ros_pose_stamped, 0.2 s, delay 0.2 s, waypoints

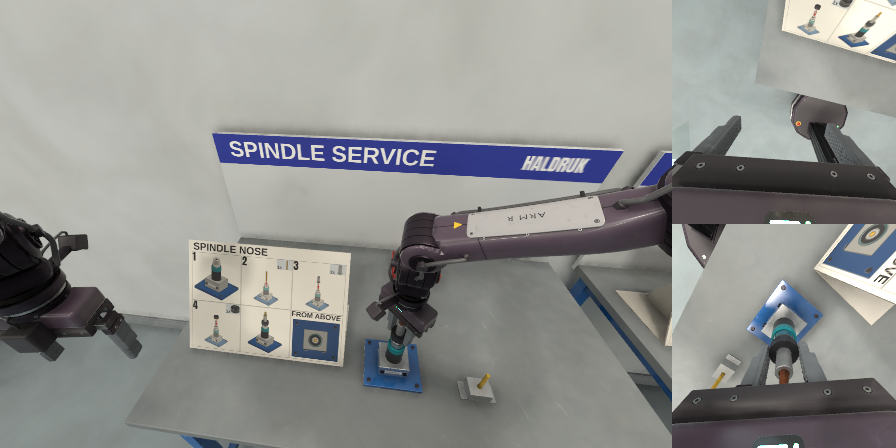R 468 -157 156, 0 0 -100, 82 57 0, 37. L 362 363 314, 0 0 -100, 0 -100 0, 110. Base. Camera 142 -2 714, 80 -3 -60, -3 -100 0
right_pose: {position: {x: 0.4679, y: -0.1573, z: 0.1564}, orientation: {x: 0.463, y: 0.886, z: -0.001, w: 0.001}}
right_gripper: {position: 0.0369}
left_pose: {position: {x: 0.3619, y: 0.3629, z: 0.3137}, orientation: {x: 1.000, y: 0.000, z: -0.001, w: 0.001}}
left_gripper: {position: 0.1100}
base: {forward: 0.0000, left: 0.0000, turn_left: 0.000}

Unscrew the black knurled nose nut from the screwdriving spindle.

right_pose: {position: {x: 0.4680, y: -0.1575, z: 0.1556}, orientation: {x: 0.470, y: 0.883, z: -0.001, w: 0.001}}
right_gripper: {position: 0.0449}
left_pose: {position: {x: 0.3620, y: 0.3632, z: 0.3134}, orientation: {x: 1.000, y: 0.000, z: 0.000, w: 0.001}}
base: {forward: 0.0002, left: 0.0001, turn_left: 0.000}
